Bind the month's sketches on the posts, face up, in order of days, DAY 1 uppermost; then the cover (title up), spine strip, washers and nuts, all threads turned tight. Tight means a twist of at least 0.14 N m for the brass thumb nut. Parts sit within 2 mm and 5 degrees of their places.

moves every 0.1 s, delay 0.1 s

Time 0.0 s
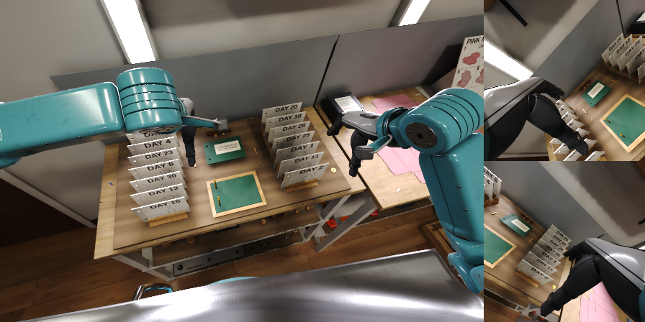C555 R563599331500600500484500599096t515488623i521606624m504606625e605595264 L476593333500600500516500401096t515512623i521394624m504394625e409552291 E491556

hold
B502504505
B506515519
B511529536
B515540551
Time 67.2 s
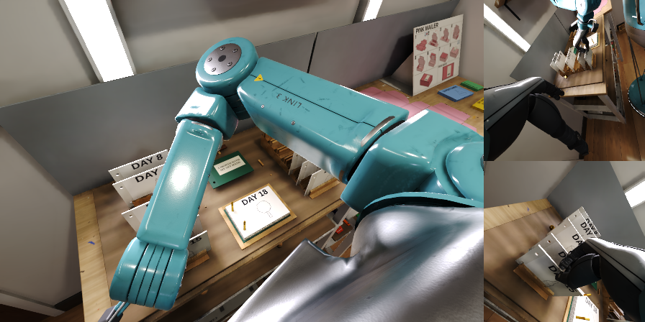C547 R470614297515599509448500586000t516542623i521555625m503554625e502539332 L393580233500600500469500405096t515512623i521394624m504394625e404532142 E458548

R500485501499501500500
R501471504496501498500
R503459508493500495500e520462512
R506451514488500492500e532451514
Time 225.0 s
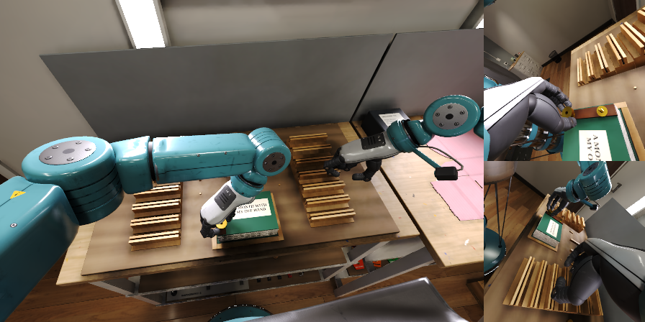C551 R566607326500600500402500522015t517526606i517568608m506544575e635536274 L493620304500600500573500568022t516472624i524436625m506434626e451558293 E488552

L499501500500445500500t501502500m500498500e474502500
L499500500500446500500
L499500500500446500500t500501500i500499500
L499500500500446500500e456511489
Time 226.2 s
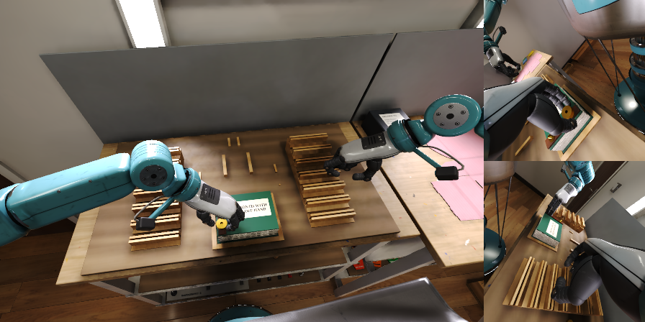C551 R566606326500600500402500522015t517526606i517568608m506544575e635536273 L493620303499600500400499497027t515474624i524432625m506432626e406570275 E488552

L501500500500460499500
L500500501500475499500
hold
hold
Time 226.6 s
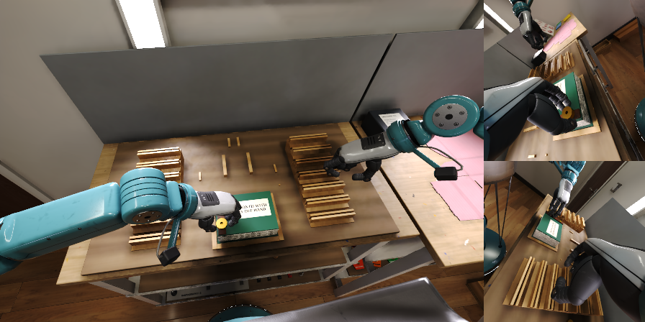C551 R566607326500600500402500522015t517526606i517568608m506544575e635536274 L493620303500600500413500452027t515474624i524432625m506432626e404577267 E488552

hold
Lt500497500i500502500m500503500
L500500500500501500500t500495500i500504500m500506500
L500500500500502500500t500495500i500504500
L500500500500503501500t500495500i500505500m500506500
L500501499500504501500t500501500i500505500m500500499
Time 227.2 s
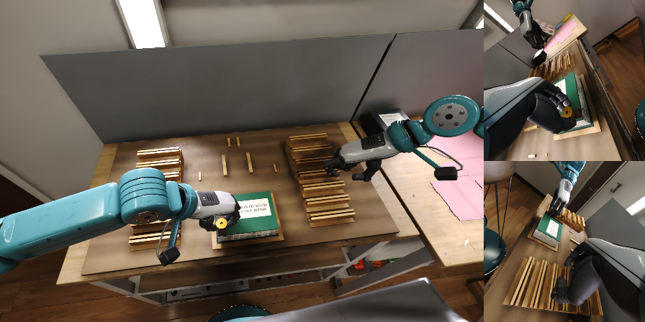C551 R566607326500600500402500522015t517526606i517568608m506544575e635536274 L493620303500600500412500453021t515471625i524435625m506435626e404577267 E488552

L500501499500507500500t500497499i499501500m500503499
L499501500499513500500t500491498i499502499m500505498
L499500500500522500500t501487496i499503498m500507497
L499500500500535500500t500490497
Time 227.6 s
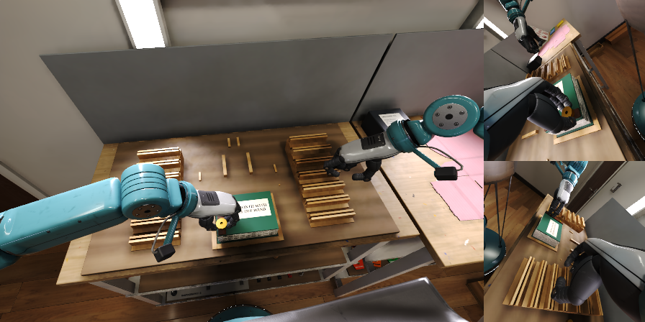C551 R566607326500600500402500522015t517526606i517568608m506544575e635536274 L493621303500600500407500464019t516470624i524436626m506436626e403575269 E488552

L500500500500546500500t500492498m500506498
L500500501500551500500t500492498
L500500500500552500500t499490497i499505499m499507498
L500500500500553500500t499489497m499508497
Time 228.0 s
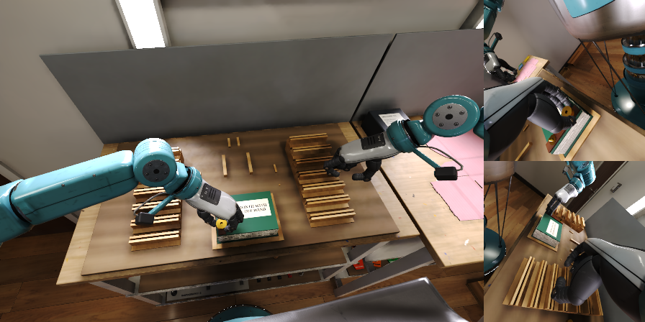C551 R566607326500600500402500522015t517526606i517568608m506544575e635536274 L493621303499600500403499524018t516469624i524436625m507436626e409568277 E488552

L500500500500553500500t499488496
L500500501500553500500
L500500500500552500500
L501500500500552500500t499490497i499504499m500507498
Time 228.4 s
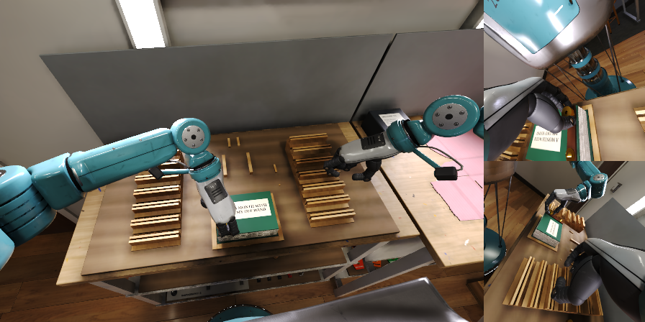C551 R566607326500600500402500522015t517526606i517568608m506544575e635536274 L493621304500600500449500586017t516469624i524437625m506436625e426565287 E488552

L501500500500552501500t499489497e542487512
L501500500501553501500t499488497i499505499
L500500500501553500500m500507497
L500500500501552500500e525488503
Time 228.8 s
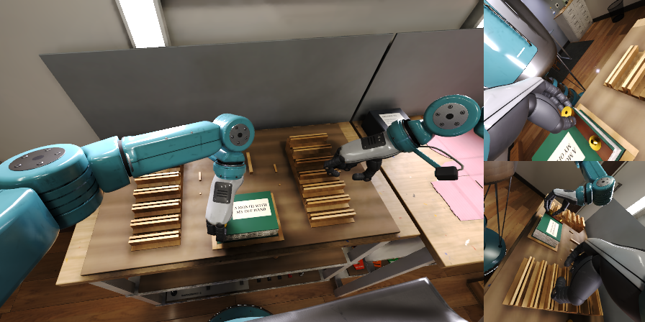C551 R566606326500600500402500522015t517526606i517568608m506544575e635536273 L493620304500600500524500597018t516469624i523437625m506436626e444560292 E488552

L500500500501551500500
L500500500500546500500t498491497i500502499m500505498
L500500500500538500500e506498501
L500500500500522500500
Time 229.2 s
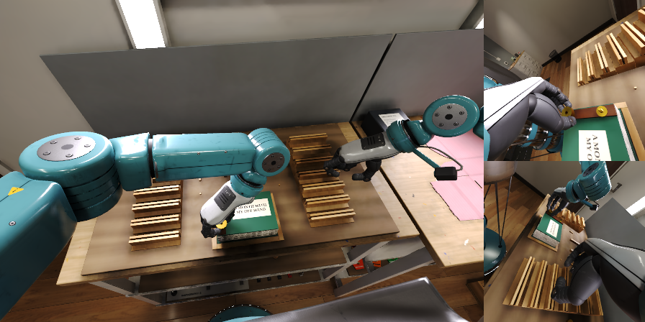C551 R566607326500600500402500522015t517526606i517568608m506544575e635536274 L493621304500600500583500555018t516469624i523437625m506437625e452556294 E488552

hold
hold
hold
L500500499500498500500t500495499i500501500m500503499
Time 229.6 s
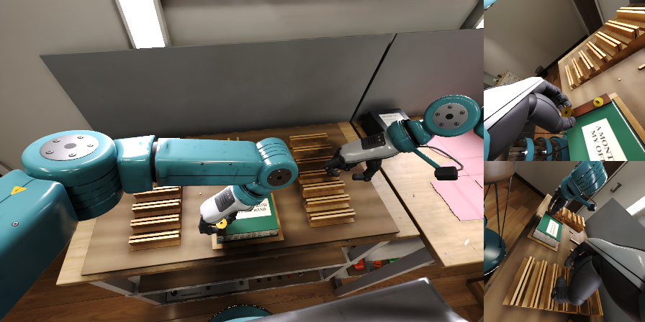C551 R566607326500600500402500522015t517526606i517568608m506544575e635536274 L493621304500600500592500538018t515470624i524437625m506436625e452556294 E488552

L500500499500496500500t500501500i500501500m500501500
L500500500500492500500i500499500m500499500
L500500500500486500500t500501500i500498500m500498500
L500500500500470500500t500502500i500497500m500498500
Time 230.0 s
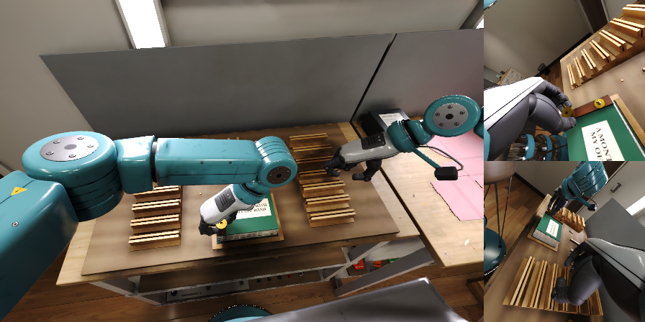C551 R566607326500600500402500522015t517526606i517568608m506544575e635536274 L493621304500600500590500544020t515471624i524437625m506436626e452557293 E488552

L500500500500454500500i500497500m500498500
L499501500500447500500t500502500e483506499
L499500500500447500500m500498500
L499499501500447500500e468507496
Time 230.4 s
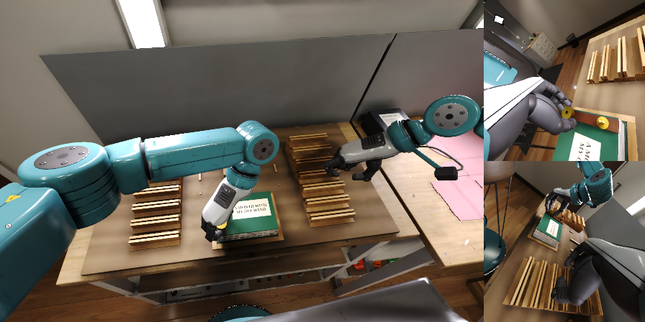C551 R566607326500600500402500522015t517526606i517568608m506544575e635536273 L493621303500600500550500587025t515473624i524433625m506433626e448560292 E488552

L500500500500446500500
L499500500500446500500i500499500
L499500499500447500500e454512485
L499500499500447500500
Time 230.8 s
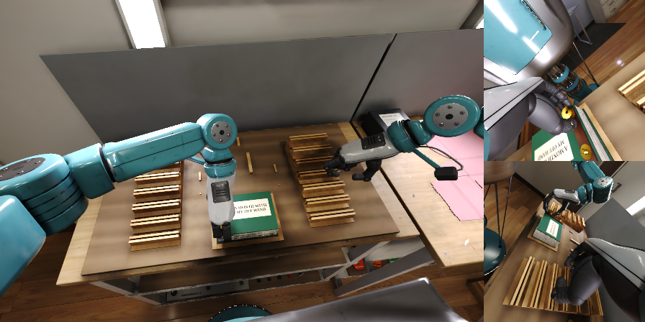C551 R566607326500600500402500522015t517526606i517568608m506544575e635536273 L493621304500600500472500596026t515474624i524433625m506432626e433565289 E488552

L500500500500446499500
L500500499500446499500
L500501499500447500500
L500501499500448500500
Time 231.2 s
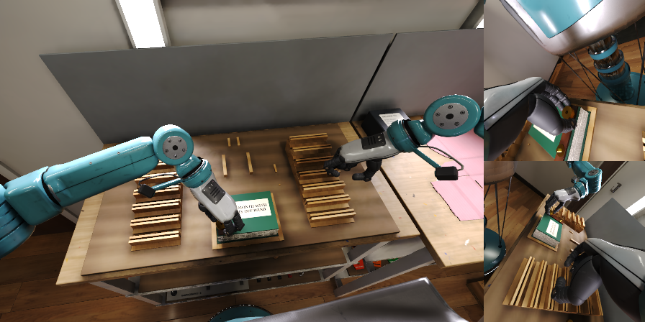C551 R566606326500600500402500522015t517526606i517568608m506544575e635536273 L493621304499600500411499546027t515474624i524432625m506432626e414569280 E488552

L500500499500449499500e478512475
L501499499500454499500
L501499500500460499500
L500500501500475499500
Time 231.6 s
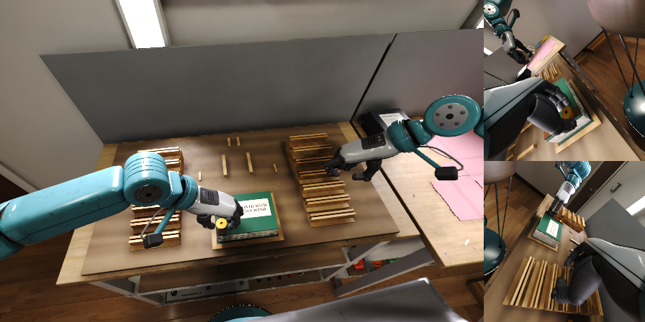C551 R566606326500600500402500522015t517526606i517568608m506544575e635536274 L493621303499600500403500475027t515474624i524432625m506432626e404574270 E488552

hold
L500500500500498500500
L500500500
hold
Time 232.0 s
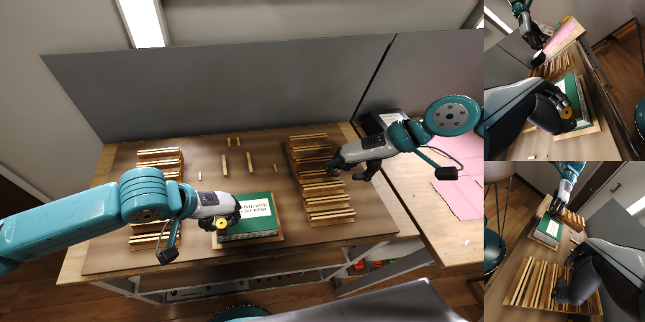C551 R566607326500600500402500522015t517526606i517568608m506544575e635536273 L493620303500600500411500454027t515474624i524432625m506432626e404577267 E488552

Lt500498500i500501500m501503499
L500500500500501500500t500495500i500504500m501506499
L500500500500502501500
L500501500500502501500t500496500i500504500m500502500
L500501500500503500500t500501500i500504500m499499500
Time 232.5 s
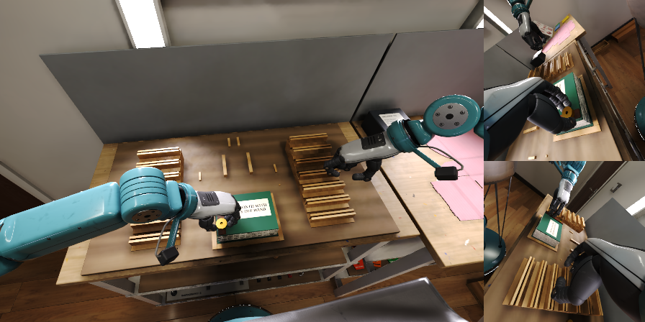C551 R566607326500600500402500522015t517526606i517568608m506544575e635536274 L493620303500600500411500455021t515471624i524435625m507435625e404577267 E488552

L500500500500504500500i500504500
L500500500500506500500t500497499i499500500m500502499
L500500500500512500500t501492498i499502499m500504499
L499500500499520500500t501491498m500505499
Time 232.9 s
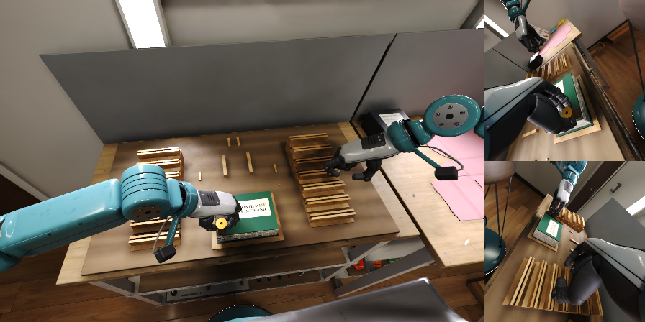C551 R566607326500600500402500522015t517526606i517568608m506544575e635536274 L493620303500600500408500460021t515472625i524437626m506435625e404576268 E488552

L499501500499533500500t500491498i500504499
L500501501500545500500t499491498
L500500501500551500500t499491498i499505499m500505498
L500500501500552500500t499489497i499505498m500506498
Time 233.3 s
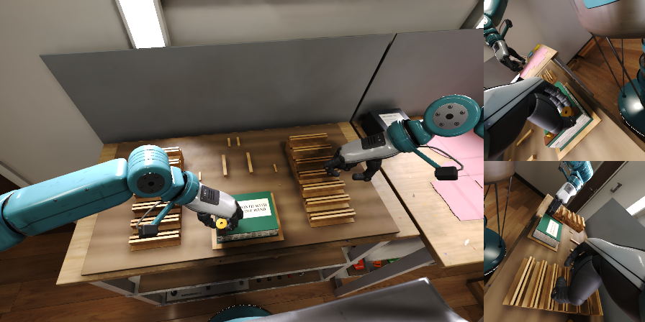C551 R566606326500600500402500522015t517526606i517568608m506544575e635536274 L493621303499600500400499506018t516469624i524437625m506436625e406570274 E488552

L500500501500552500500t499488497i499506498
L500500501500552500500
L501500501500553500500
L501500500500553501500m500507497
